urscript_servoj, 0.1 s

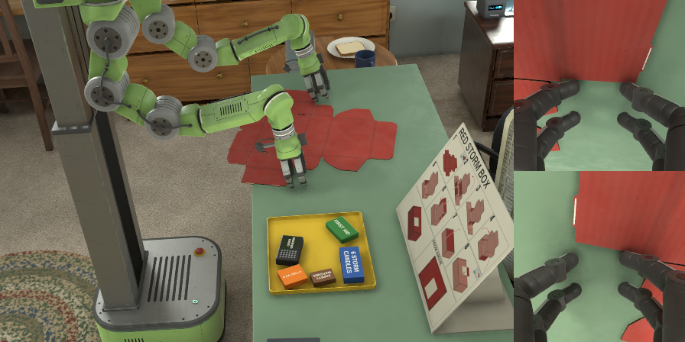R joints 6 -17 60 62 38 -115 -55, 522 -239 19, 19 -1 -98, 5 100 0, 40, tips 18 -28 147, 18 28 146, -18 28 147, -18 -28 147. L joints 5 16 18 74 40 -108 -70, 632 223 21, 32 -7 -94, 17 98 -1, 39, tips 18 28 146, 18 -28 147, -18 -28 147, -18 28 147. Torso joints 738. Base. Camera 477 -1773 1172, -4 81 -59, 100 -1 -8
servoj([0.0979, -0.3021, 1.0412, 1.0876, 0.6695, -1.9992, -0.9565]) # right
rq_move(174) # right
set_thumb([0.018, -0.028, 0.147]) # right
set_index([0.018, 0.028, 0.146]) # right
set_middle([-0.018, 0.028, 0.147]) # right
set_ring([-0.018, -0.028, 0.147]) # right
servoj([0.0911, 0.2713, 0.3199, 1.2831, 0.7012, -1.8811, -1.2193]) # left
rq_move(176) # left
set_thumb([0.018, 0.028, 0.146]) # left
set_index([0.018, -0.028, 0.147]) # left
set_middle([-0.018, -0.028, 0.147]) # left
set_ring([-0.018, 0.028, 0.147]) # left
set_torso([0.738])
set_base([0.000, 0.000, 0.0000])

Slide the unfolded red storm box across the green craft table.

servoj([0.1053, -0.2964, 1.0512, 1.0573, 0.7046, -2.0583, -0.9743]) # right
rq_move(172) # right
set_index([0.018, 0.028, 0.147]) # right
servoj([0.0946, 0.1562, 0.3893, 1.3606, 0.7466, -2.0247, -1.0861]) # left
rq_move(173) # left
set_thumb([0.018, 0.029, 0.147]) # left
set_base([0.000, 0.000, 0.0001])
